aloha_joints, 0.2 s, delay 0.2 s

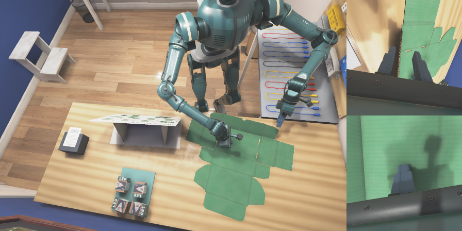R joints 71 35 -86 75 -90 58 -33, 571 -131 18, 16 40 -90, 93 -37 1, 0. L joints 71 43 -80 100 -119 56 109, 563 119 96, 49 -33 -81, 59 -56 58, 34. Torso joints 411. Base. Camera 787 -400 1035, -42 1 -91, 26 96 -11
[1.241, 0.747, -1.396, 1.745, -2.084, 0.983, 1.907, 0.31, 1.243, 0.611, -1.494, 1.311, -1.570, 1.008, -0.568, 0.00, 0.411, 0.000, 0.000, 0.000]

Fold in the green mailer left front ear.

[1.169, 0.656, -1.397, 1.595, -2.129, 0.922, 1.969, 0.31, 1.232, 0.604, -1.500, 1.301, -1.567, 1.008, -0.573, 0.00, 0.411, 0.000, 0.000, 0.000]
